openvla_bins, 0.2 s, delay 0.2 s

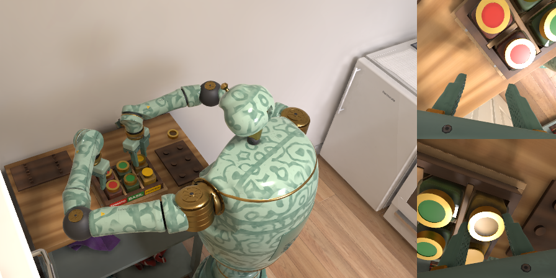R -262 75 1705, 2 74 67, 43 -61 66, 46. L -396 151 1554, -9 69 72, 93 31 -18, 57. Base. Camera 2238, 10 -70 -71

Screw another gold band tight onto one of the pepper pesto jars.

128 128 128 120 182 186 84 128 128 128 128 128 128 133 128 128 128
